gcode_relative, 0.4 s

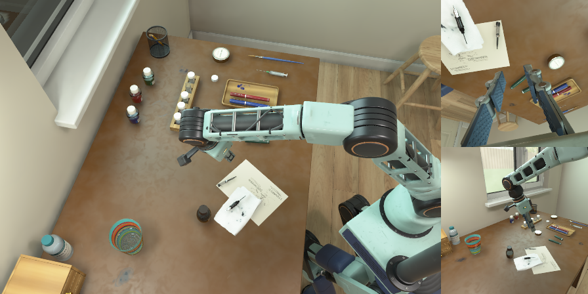R 451 339 152, 12 -37 -92, 95 31 0, 36. Camera 29 638 1054, 42 -29 -86, -55 -83 1

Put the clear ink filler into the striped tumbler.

G91 G1 X-15.6 Y27.2 Z-39.9 A-4.6 B-1.3 C-14.9 S16.5
